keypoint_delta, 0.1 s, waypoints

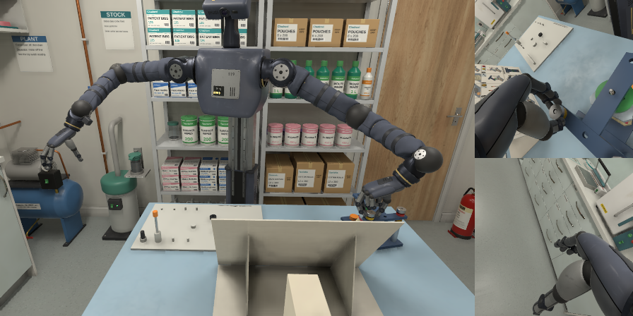R -675 430 1024, 0 100 0, -70 0 -71, 96, tips 15 -12 123, 21 106 124, 4 106 125, -13 107 122, -28 104 102. L 423 476 758, 0 100 0, 96 0 -27, 20, tips 16 -29 124, 24 -63 125, 6 -64 125, -10 -43 56, -22 -41 51. Base. Camera 615, 0 37 93, 100 -1 0

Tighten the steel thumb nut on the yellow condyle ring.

R499500501501501498501501498t500500500 L498500499505500505495500500t500501500i500498500m500499500r500500500l501501501 B500500500
